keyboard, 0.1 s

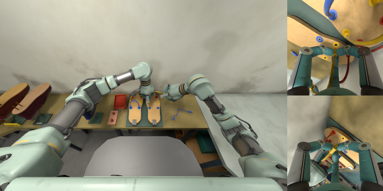R 137 473 412, -43 79 43, -17 39 -90, 13, tips 0 -16 132, 12 6 132, -13 8 131. L 29 518 415, 11 99 -2, -89 11 44, 8, tips 0 11 131, 11 -6 131, -10 -6 131. Base. Head 0 49. Camera 581, 0 75 66, 100 0 0

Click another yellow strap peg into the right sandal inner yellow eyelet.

R> x13 L> f1 s1 k1 l1 x8
